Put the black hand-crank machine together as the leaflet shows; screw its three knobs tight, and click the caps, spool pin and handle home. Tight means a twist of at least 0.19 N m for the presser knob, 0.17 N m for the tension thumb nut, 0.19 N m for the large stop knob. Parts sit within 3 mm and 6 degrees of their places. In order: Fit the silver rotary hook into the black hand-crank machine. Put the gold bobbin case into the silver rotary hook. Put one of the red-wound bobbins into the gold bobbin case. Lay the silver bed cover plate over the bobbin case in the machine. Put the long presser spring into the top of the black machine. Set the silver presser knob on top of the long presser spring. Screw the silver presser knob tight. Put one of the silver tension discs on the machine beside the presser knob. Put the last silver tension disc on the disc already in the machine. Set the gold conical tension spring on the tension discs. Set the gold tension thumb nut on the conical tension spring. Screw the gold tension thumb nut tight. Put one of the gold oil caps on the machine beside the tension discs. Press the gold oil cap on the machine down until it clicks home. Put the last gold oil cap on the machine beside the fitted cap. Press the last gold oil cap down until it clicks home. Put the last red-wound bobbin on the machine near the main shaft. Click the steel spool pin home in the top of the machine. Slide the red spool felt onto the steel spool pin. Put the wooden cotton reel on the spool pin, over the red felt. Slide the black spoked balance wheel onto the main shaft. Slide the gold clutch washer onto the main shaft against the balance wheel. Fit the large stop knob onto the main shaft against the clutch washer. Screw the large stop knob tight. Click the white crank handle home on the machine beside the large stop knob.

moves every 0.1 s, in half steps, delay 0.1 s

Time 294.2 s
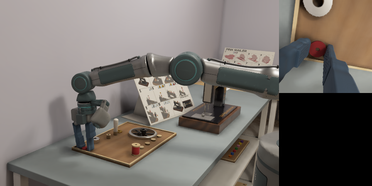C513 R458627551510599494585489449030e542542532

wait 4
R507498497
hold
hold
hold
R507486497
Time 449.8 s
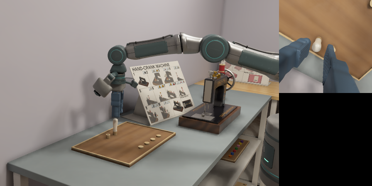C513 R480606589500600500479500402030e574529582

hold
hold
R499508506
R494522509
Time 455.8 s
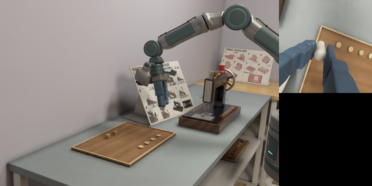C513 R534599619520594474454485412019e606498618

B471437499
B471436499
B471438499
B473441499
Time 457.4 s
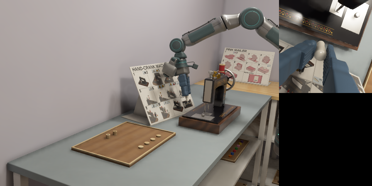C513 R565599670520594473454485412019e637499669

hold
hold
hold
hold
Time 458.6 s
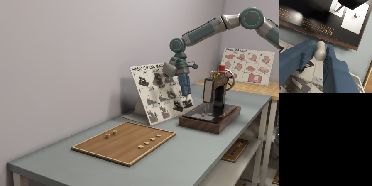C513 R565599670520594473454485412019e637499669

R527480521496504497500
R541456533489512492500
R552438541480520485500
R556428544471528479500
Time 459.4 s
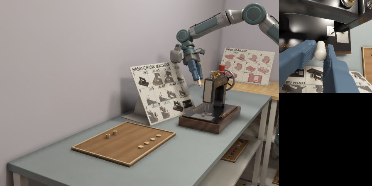C513 R582578685522576438426472439019e647493686

R545446536462534488500
R543450536463534490500
R542452537463536492500
R542456539462536496500
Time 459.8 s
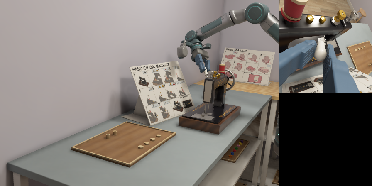C513 R591568694508554416411466469019e655492697

R544462542462536500500
R547468544463538502500
R549472549465538502500
R552478553465538504500
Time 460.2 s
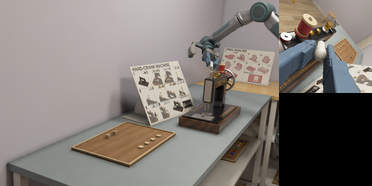C513 R601561704483530406408462505019e666489707

R554488556466536507500
R558502556470534507500
R560512557474532508500
R561530557479526507500
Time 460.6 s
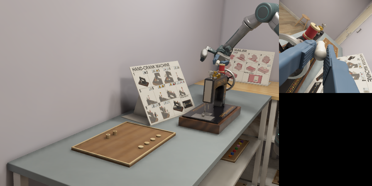C513 R612561716458507410415462537019e677491717

R563548557485520506500
R559564550
R554574539
R542578525
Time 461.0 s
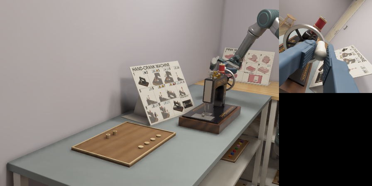C513 R624574728450500414420463547019e683501728

R532576513
R520570501500500500504
R510560489
R500546478
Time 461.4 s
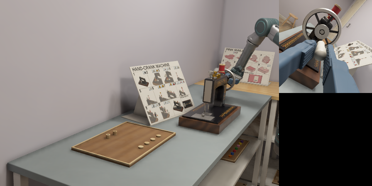C513 R629589729450499414420463547019e683512735

R491532468
R487518467
R488506472
R493500483
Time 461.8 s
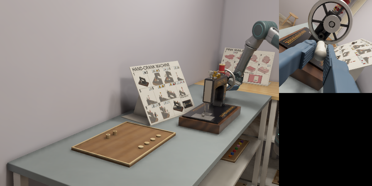C513 R626595723450499414420463547019e680514735

hold
hold
hold
R502496498
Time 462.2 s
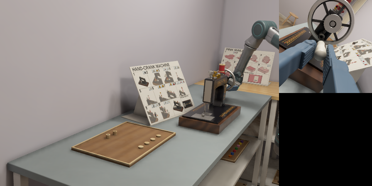C513 R626595723450499414420463547019e679514735

hold
hold
hold
hold
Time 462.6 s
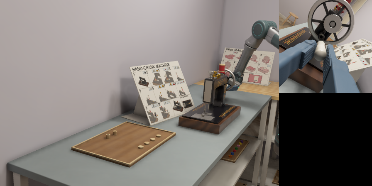C513 R626594723450499414420463547019e679513734

hold
hold
hold
R505494497
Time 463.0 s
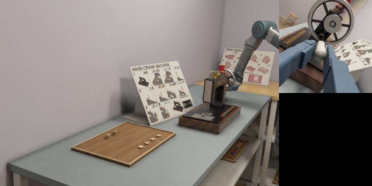C513 R626594723450499414420463547019e679513735

R507490495500502500500
R507488493
R506490491498502502500
R502494490498502502500
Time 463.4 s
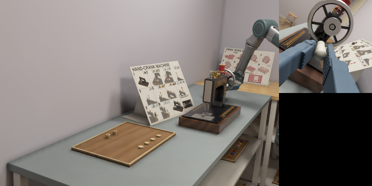C513 R627593722449499414421463548019e680512734

R500496490
R498496488
R498496488
R498496489
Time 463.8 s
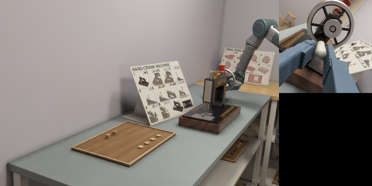C513 R626593720448498415421463549019e680511733

R498496489
R496496489
R496498489
R496498489
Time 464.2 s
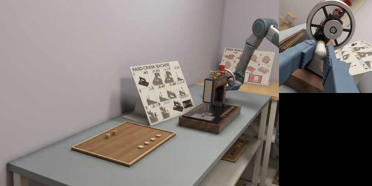C513 R625593718448498415421463549019e679510733

R496498489
R498496489
R498496489
hold
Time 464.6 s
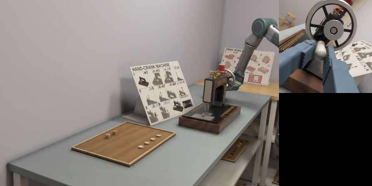C513 R624593716448498415421463549019e678510732

hold
hold
hold
R499498494500502500490
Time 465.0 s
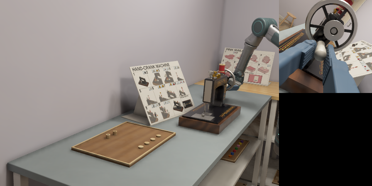C513 R624592716448498415421463549019e678510732

R498498489
R496498487
R494496485
R493496483
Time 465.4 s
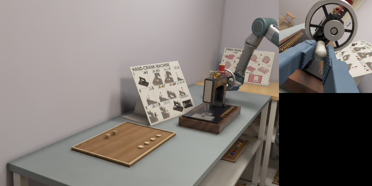C513 R624593716447498415421463549019e678509731

R491496480
hold
hold
hold
R497496491
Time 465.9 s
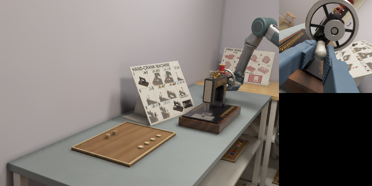C513 R624593715448498415421463549019e678509731

R502496498500500500510
R504496501500500500509
hold
hold
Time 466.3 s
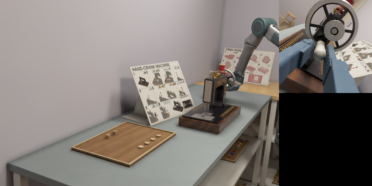C513 R624593715448499415421463549028e678510731

R502498500
R500498500
R500496502
R506496511
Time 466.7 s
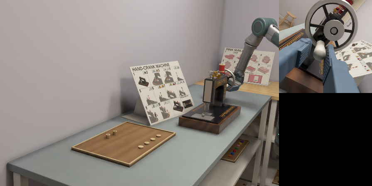C513 R624592716448498415421463549028e678510732

R514496523
R523498534
R528496541500500502522
R531492544
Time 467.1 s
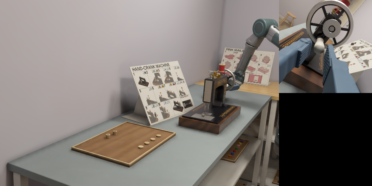C513 R628592723448498415421462549028e681512734

R534486538
R535472524
R536454506
R536434488
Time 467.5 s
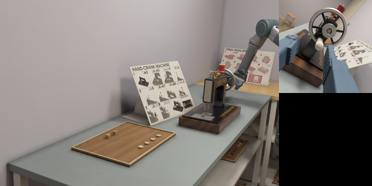C513 R635587729448498415421462549050e687509735

R536424478
R534430479
R529442485
R522458491
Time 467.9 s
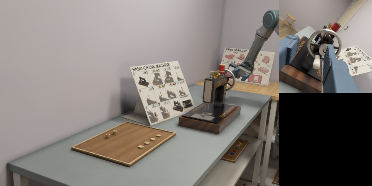C513 R641573725447498415422462549050e693497729

R515472492
R509486495
R505492497
R502496498
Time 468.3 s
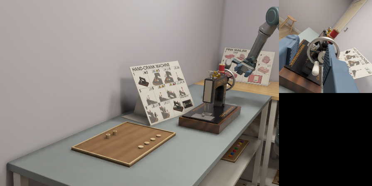C513 R643570725448498415421462549050e694494727

hold
hold
hold
hold
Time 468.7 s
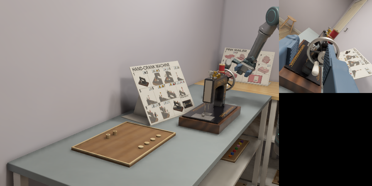C513 R643570725448498415421462549050e694494727

hold
hold
hold
hold
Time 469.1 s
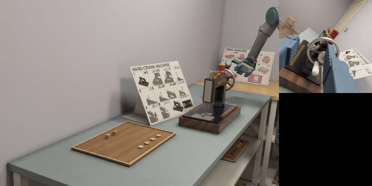C513 R643570725448498415421462549050e694494728

done
